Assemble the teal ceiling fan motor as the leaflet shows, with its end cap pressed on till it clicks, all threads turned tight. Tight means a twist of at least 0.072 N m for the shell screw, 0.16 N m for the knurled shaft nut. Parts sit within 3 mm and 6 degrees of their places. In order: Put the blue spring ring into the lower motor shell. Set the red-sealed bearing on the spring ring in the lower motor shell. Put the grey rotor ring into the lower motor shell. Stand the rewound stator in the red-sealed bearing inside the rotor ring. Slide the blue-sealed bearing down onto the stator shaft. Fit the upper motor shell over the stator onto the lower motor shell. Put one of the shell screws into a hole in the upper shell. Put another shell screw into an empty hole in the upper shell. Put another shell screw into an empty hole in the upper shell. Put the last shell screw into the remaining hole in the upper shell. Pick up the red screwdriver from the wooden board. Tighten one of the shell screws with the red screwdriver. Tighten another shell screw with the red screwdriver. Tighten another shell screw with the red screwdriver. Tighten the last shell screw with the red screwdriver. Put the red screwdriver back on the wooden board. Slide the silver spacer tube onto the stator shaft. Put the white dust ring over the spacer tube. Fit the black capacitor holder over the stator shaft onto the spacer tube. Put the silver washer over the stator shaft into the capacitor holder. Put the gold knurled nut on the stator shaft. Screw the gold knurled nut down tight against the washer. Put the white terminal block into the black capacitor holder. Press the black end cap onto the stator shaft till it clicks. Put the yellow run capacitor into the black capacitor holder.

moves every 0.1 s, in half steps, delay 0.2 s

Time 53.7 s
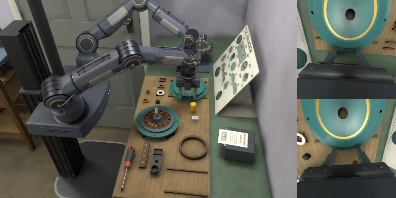C541 R534734512500600500599500485060e471643476 L541734559499600500401499515060e479635588

R498502516 L495500483
R500498517 L495498483
R500496520501500499500 L495498477
R499496523 L495498474
hold
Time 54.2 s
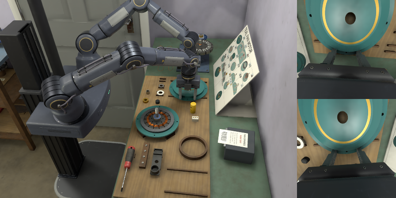C541 R534736514499600498599500485060e472645479 L541735557500600502401500515060e480636586

hold
R499470523 L495472474
R497444520 L492444472
R490418510 L485420461
R479410495 L474414447
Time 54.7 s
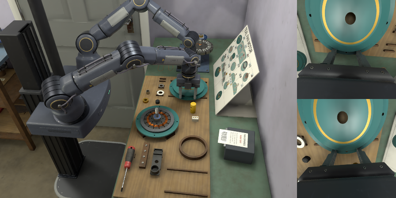C541 R534733514499600497599500485060e472645479 L541733557500600503401499515060e480636586

R469422477 L463426430
R458438462 L455440416
R452452452 L447454404
R449460449 L444462401e486478477
R447464448 L443466400
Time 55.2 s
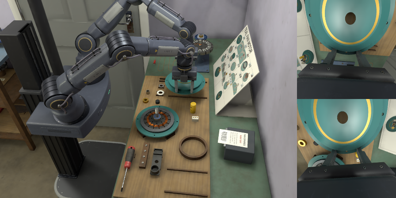C541 R527716504500600497599500485061e465630471 L534716547500600503401499514060e473625583

R447466448 L443466400
R449466449 L444466401
R450466448 L444468401
R449466447 L444466401
R447466448 L444466401
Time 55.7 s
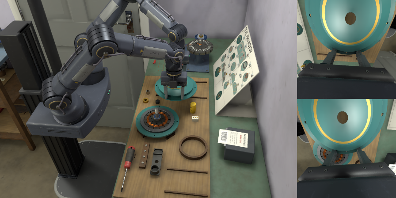C541 R514709485500600497599500485061e453616456 L521709528500600504401499515060e469619576

R447468448 L441466401
R449468449 L443466403
R449468449 L443466403
R450472451 L444470404
R454494455 L448492408
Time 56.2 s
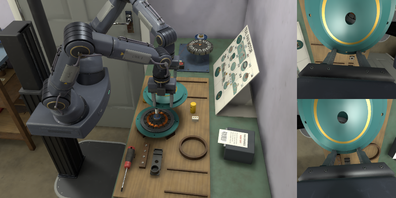C541 R501702466500600498599500485061e438607444 L508702509500600504401499515060e466615567

R464520468 L455518421
R476536490 L470534443
R491536511 L484534463
R499524523 L491520476
L493502479
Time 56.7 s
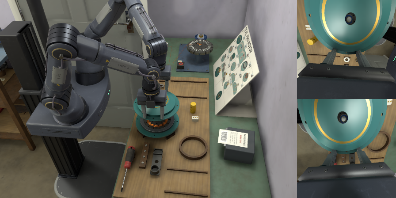C541 R492706452500600498599500485061e428604437 L498706495500600504401499515060e467615557

hold
hold
hold
R501512524 L495510477
R501528524 L493528479
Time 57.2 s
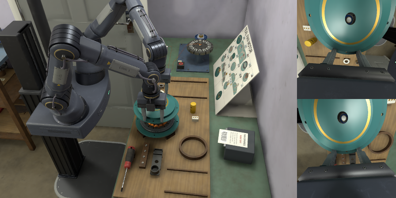C541 R492709452500600497599500485061e430605437 L498709495499600504401499515060e468616556

R501542527 L495540480
R502544526 L495540480
R501538524 L495536477
R501530524 L495526477
R501514524 L493512479
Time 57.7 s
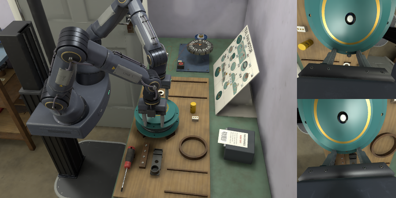C541 R492718452499600497599500485061e434607437 L498719495499600504401499515060e470619555

hold
hold
L495490477
R502496523 L495492477
R504506524 L495502477
R502518526 L495514477
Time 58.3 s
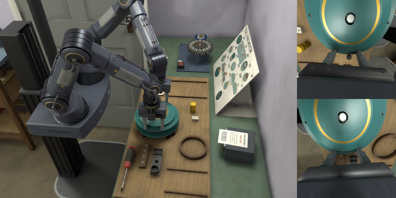C541 R491722452500600497599500485061e437609437 L498722495499600504401499515060e472621553

R502524526 L495520477
R502524523 L495520477
R501522524 L495520477e514518495
R502520523 L495516477
R501512524 L495508477
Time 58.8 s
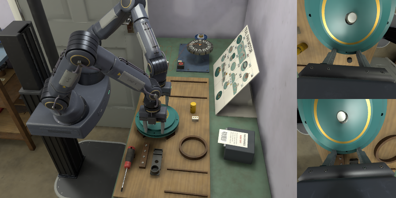C541 R492728452500600498599500485061e441611437 L498728495500600504401499515061e473623552

hold
hold
R500500511 L497500491
R499496499 L497498503
R497476491 L500480511
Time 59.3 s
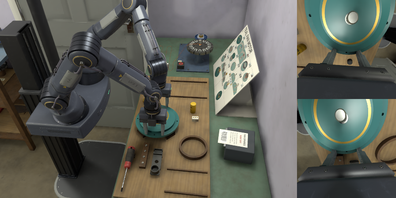C541 R492730452500600498599500485061e443612438 L498730495500600503401499515061e475625551

R493452484501500499460 L501454518
R475442471500500500460 L502422523
R458452459500500500460 L505410528
R454498458 L514428555
R461544462500500500467 L525454587
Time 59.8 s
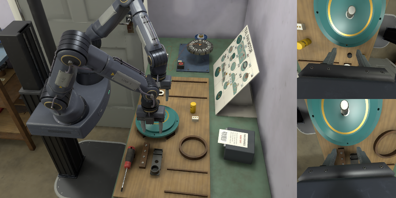C541 R489721447500600500599500485058e435609434 L499719498500600500401500515060e471620558

R476562478 L530476607
R490552493 L530484610
R496528501 L529488608
L529488608
L527488601
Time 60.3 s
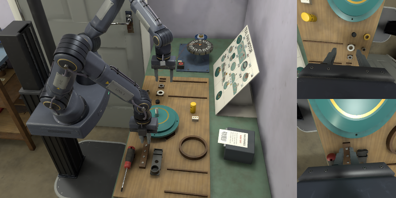C541 R482731441500600500599500485018e434610431 L506709522500600500401500515060e464613574

L525490593
L520496570
L513500548
L505502523
L501500507
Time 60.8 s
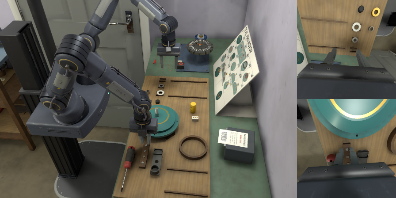C541 R482732441500600500599500485018e435610431 L513707545499600500401500515060e459612587

hold
hold
L497498500
hold
R500500503 L496498501
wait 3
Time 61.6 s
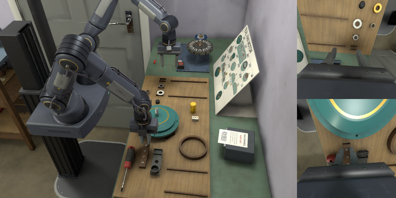C541 R482732441500600500599500485018e435611431 L513708547500600500401500515060e458612588

R499506499
R499514499
R499518499
R499516499
R497508500
hold
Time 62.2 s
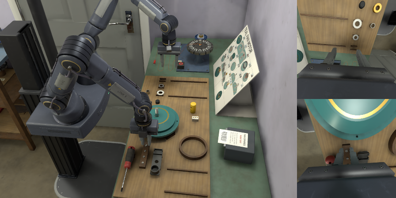C541 R482734441500600500599500485018e437612431 L513708547500600500401500515060e458612588

hold
R500498500500500500482
hold
hold
hold
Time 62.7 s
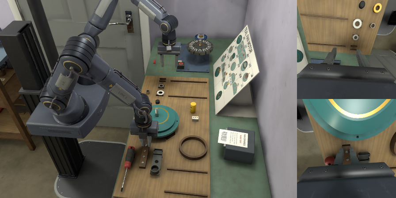C541 R482735441500600500599500485018e438612431 L513708547500600500401500515060e458612588

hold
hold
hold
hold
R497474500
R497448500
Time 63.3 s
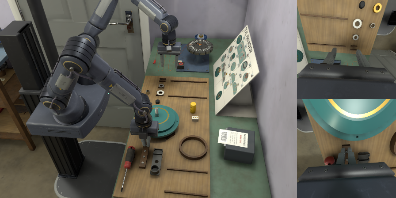C541 R482735441500600500599500485008e438612431 L513708547500600500401500515060e458612588

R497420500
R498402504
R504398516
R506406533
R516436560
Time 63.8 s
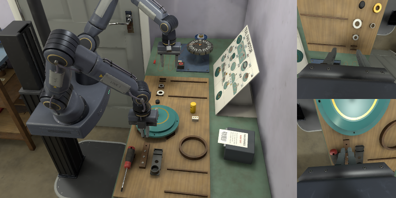C541 R482718442501600500599499485008e427606431 L513708547500600500401500515060e458612588

R522464587
R526488600
R527498604
R526502602
R527500607
